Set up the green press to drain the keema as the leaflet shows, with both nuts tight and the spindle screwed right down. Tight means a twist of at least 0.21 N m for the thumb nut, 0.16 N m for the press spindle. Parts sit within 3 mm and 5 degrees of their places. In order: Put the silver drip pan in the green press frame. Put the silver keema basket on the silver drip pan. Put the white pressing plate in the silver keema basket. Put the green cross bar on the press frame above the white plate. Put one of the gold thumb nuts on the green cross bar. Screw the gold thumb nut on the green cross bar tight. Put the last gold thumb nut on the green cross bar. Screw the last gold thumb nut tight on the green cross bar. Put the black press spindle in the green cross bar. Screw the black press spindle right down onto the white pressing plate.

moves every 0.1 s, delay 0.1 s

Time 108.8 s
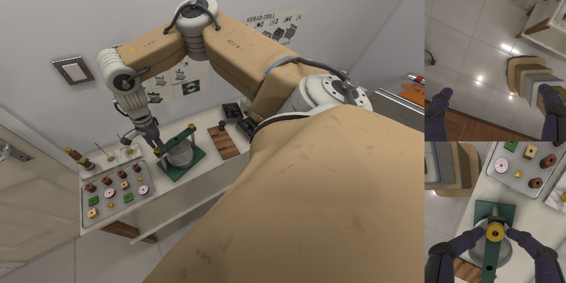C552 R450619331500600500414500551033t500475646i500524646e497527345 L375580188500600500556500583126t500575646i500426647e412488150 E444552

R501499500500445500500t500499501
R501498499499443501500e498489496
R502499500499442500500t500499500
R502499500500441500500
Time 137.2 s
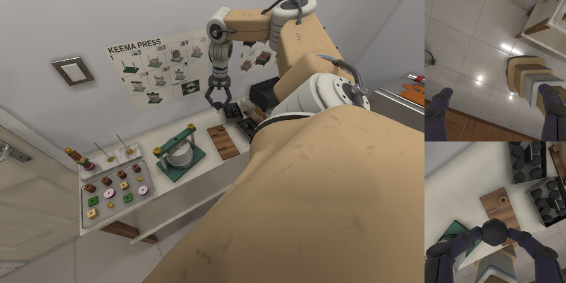C552 R506610387500600501600500505034t500473645i500524646e549527358 L374580188500600500556500583126t500575646i500426647e411488150 E444552

R463482462500467500500
R463484462499468500500
R463485462499468500500e470481496
R464485463499468500500e467479494
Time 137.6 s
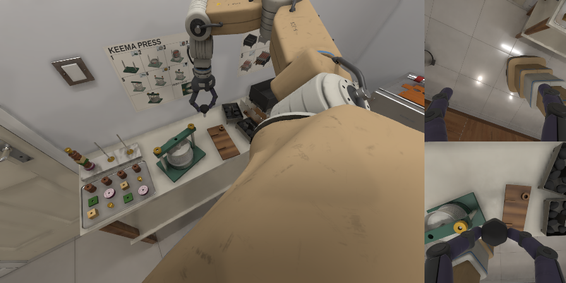C552 R491604372500600501586500550034t500473645i500524646e540520358 L375580188500600500556500583126t500575646i500426647e412488150 E444552

R463484463499468500500e466481492
R463484463499468500500e464485491
R464486463500468500500e464486489
R464491464500467501500e463489487
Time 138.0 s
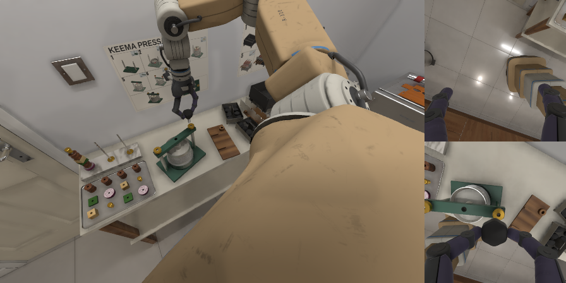C552 R475598357500600501554499584034t500473645i500524646e526513354 L375580188500600500556500583126t500575646i500426647e412488150 E444552

R466497466499466501500
R477505477499473500500
R489510488499482500500
R497508496500491501500
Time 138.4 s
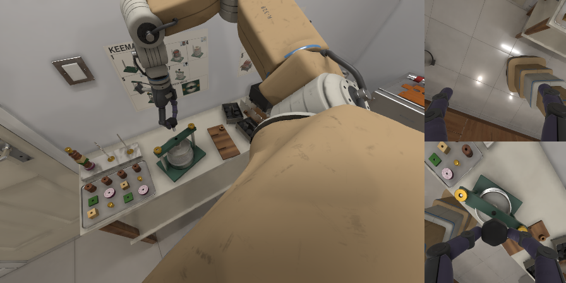C552 R464600348500600500517500599034t500473645i500524646e515511350 L375580188500600500556500583126t500575646i500426647e412488150 E444552

R501503499500497501500
hold
hold
hold
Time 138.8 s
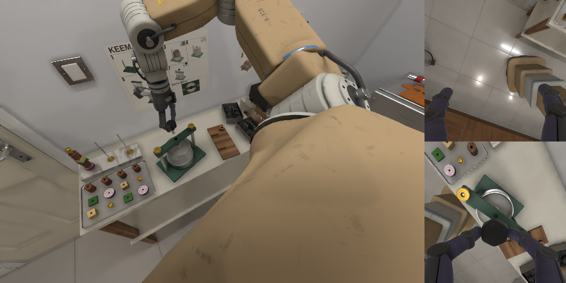C552 R464601347500600500514500599034t500473645i500524646e515512350 L375580188500600500556500583126t500575646i500426647e412488150 E444552

hold
R502499500
R502499501
hold
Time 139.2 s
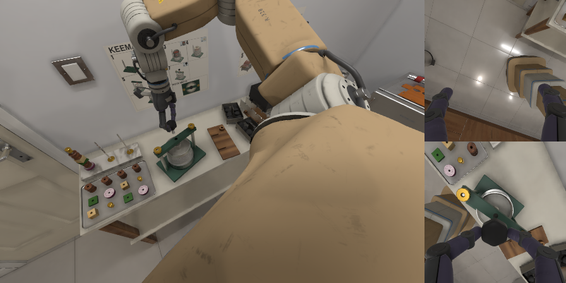C552 R464601347500600500514500599034t500473645i500524646e515512351 L375580188500600500556500583126t500575646i500426647e412488150 E444552

hold
hold
R502506499
R503514499
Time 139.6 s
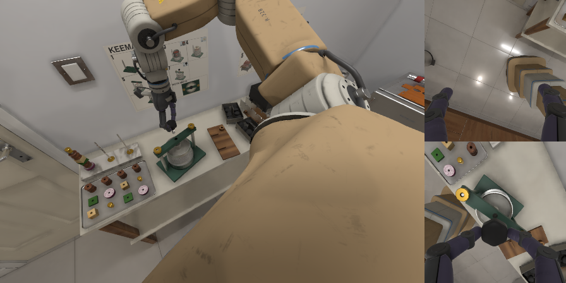C552 R464602348500600500514500599034t500473645i500524646e515512351 L375580188500600500556500583126t500575646i500426647e412488150 E444552

R503518499
R503517500
R502510500
hold
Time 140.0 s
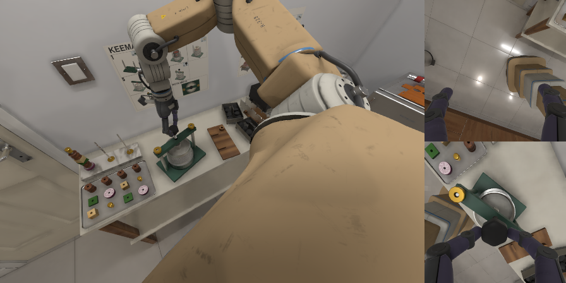C552 R465609347500600500514500599034t500473645i500524646e514516352 L375580188500600500556500583126t500575646i500426647e412488150 E444552

hold
hold
R501499500
R500500500
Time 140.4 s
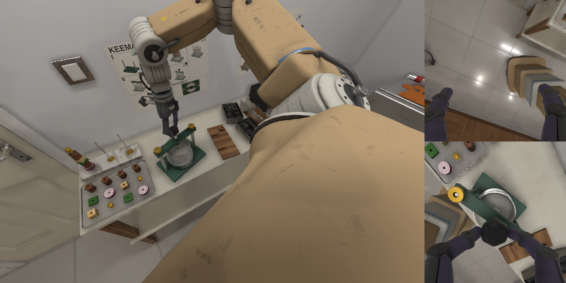C552 R464609347500600500514500599034t500473645i500524646e514516352 L375580188500600500556500583126t500575646i500426647e412488150 E444552

R501501499
R501501499
R502502499
R501503500
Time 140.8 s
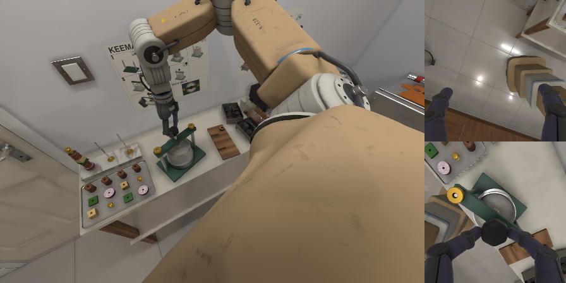C552 R464610347500600500514500599034t500473645i500524646e514517352 L375580188500600500556500583126t500575646i500426647e412488150 E444552

hold
hold
R502499499
hold
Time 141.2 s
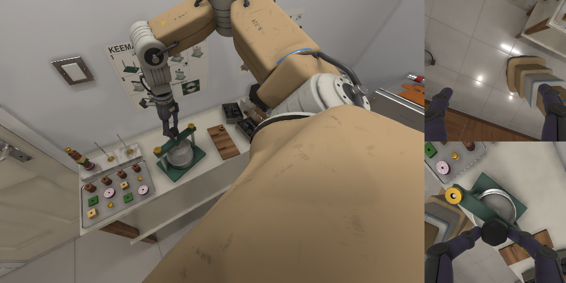C552 R464611348500600500514500599034t500473645i500524646e514518352 L375580188500600500556500583126t500575646i500426647e412488150 E444552

hold
R501502499
R501505499
R501507500
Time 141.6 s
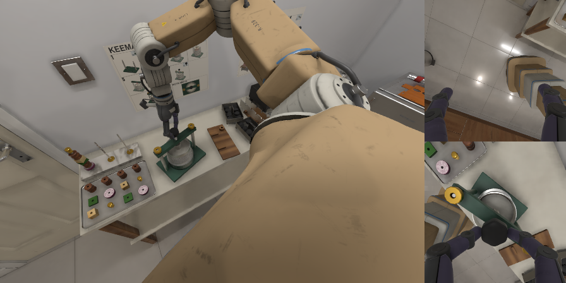C552 R464612347500600500514500599034t500473645i500524646e513518352 L375580188500600500556500583126t500575646i500426647e412488150 E444552

R501507500
hold
hold
hold
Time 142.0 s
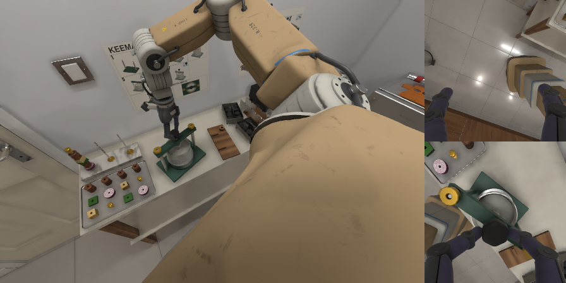C552 R464614348500600500514500599034t500474645i500525646e513520352 L375580188500600500556500583126t500575646i500426647e412488150 E444552

R501500499500523500500
R501500499500545500500
R501500499500555500500
R501500499500557500500e498506501
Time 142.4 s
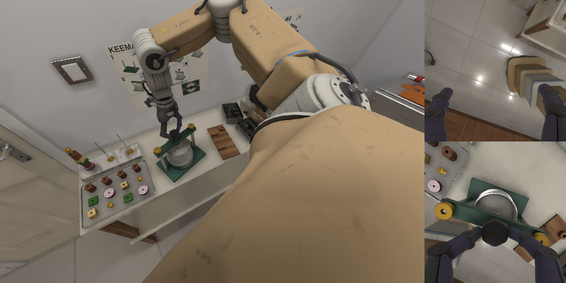C552 R464614348500600500562500579034t500474645i500525646e513522353 L375580188500600500556500583126t500575646i500426647e412488150 E444552

R501500499500557500500
R500500499500556500500
R500500499500556500500
R501500500500556500500e498500499
